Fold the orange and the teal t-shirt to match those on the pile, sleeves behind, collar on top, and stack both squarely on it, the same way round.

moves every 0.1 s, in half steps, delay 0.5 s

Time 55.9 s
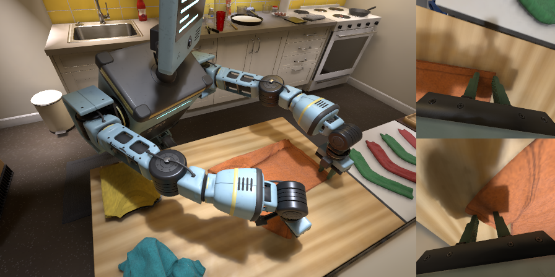C543 R567663329530594516453500588034e475612338 L619662381515598508547500412029e563604437

R496504508501500502494 L496508508500500500497e509490514
R496504508 L496508508e509496514
R499506509502500499495 L498508507501500502496e505498509
R497504505
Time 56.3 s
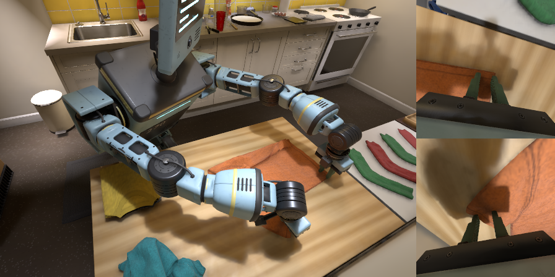C543 R567663329530594515453501588024e475612337 L619662382516598508547500412019e563604437

R499506503 L499508504
R499506503501500502500
hold
hold
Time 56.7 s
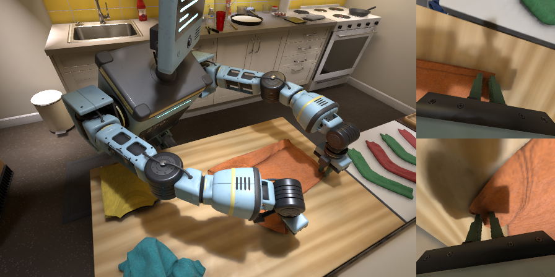C543 R566663331530594515453501588013e473612335 L618662383516598508547500412012e564602440

R501506502501500502494 L501508502500500500494
R501506502501500502494e501494504 L501508502500500500494
R501506502500500500494 L499508503503500501494
hold
